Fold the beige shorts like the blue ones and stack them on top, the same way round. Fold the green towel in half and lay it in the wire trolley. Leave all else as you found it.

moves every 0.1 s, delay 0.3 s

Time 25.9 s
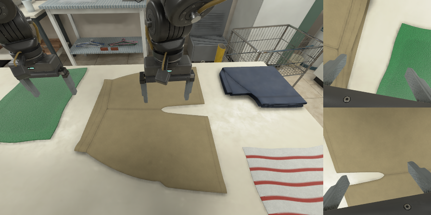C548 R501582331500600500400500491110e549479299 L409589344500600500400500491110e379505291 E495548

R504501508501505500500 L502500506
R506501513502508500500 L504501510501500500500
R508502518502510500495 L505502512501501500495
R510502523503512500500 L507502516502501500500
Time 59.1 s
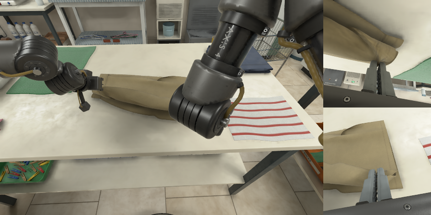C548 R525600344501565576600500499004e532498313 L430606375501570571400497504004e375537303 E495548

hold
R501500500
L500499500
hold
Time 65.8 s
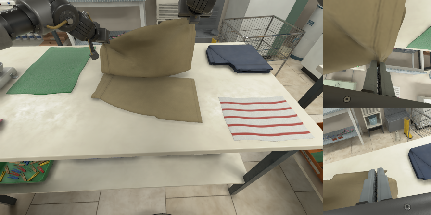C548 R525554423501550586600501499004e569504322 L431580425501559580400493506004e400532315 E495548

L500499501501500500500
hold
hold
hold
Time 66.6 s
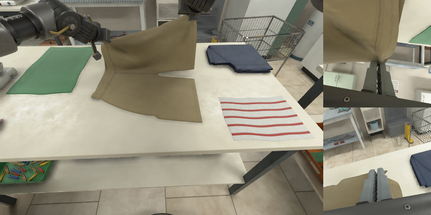C548 R525552427501547588600501499004e568505323 L431580429501554584400494505004e400535316 E495548

hold
hold
hold
hold
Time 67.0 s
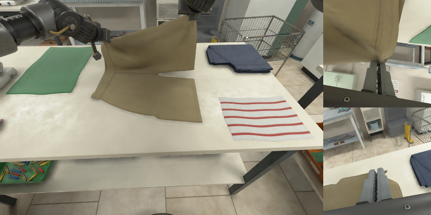C548 R525552427501547588600501499004e568505323 L431580429501554584400494505004e400535316 E495548

hold
hold
hold
hold
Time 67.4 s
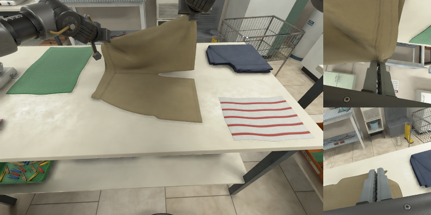C548 R525552427501547588600501499004e568505323 L431580429501554584400494505004e400535316 E495548

hold
hold
hold
hold
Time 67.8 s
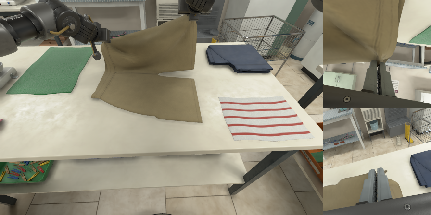C548 R525552427501547588600501499004e568505323 L431580429501554584400494505004e400535316 E495548

hold
hold
hold
hold
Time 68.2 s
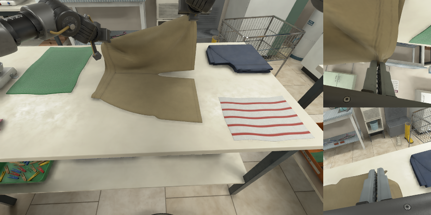C548 R525552427501547588600501499004e568505323 L431580429501554584400494505004e400535316 E495548

hold
hold
hold
hold
hold
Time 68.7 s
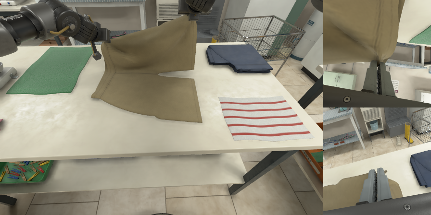C548 R525552427501547588600501499004e568505323 L431580429501554584400494505004e400535316 E495548

Re505507503
R499500499e511516507
R500500500e514523510
Re513526511
Re512527510 L500500500
Re510527509
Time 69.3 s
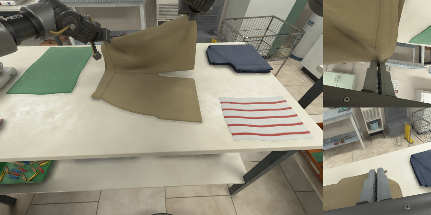C548 R525552427500547588600501499004e572511325 L431580429501554584400494505004e400535316 E495548

Re508527508
Re506528508
Re503528508
R500500500501500500500e503529507
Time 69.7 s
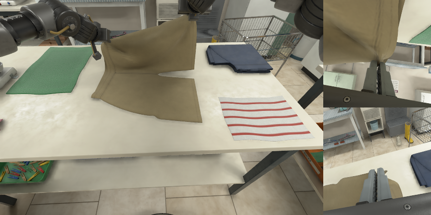C548 R525552427501547588600501499004e575519328 L431580429501554584400494505004e400535316 E495548

Re502529506
Re498528507
Re496528506
R499499499e495528504
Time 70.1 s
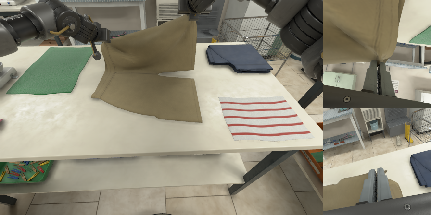C548 R525552427501547588600501499004e576530332 L431580429501554584400494505004e400535316 E495548

Re493528505
Re492529503
Re491529502
Re490528501
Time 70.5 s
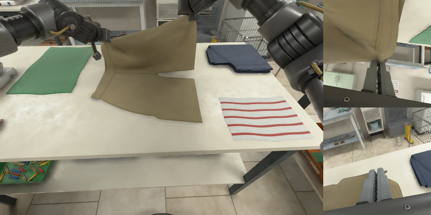C548 R525552427501547589600501499004e574544334 L431580429501554584400494505004e400535316 E495548

R500499500e490526501
Re489526500
R500499500e489525499
Re488525498
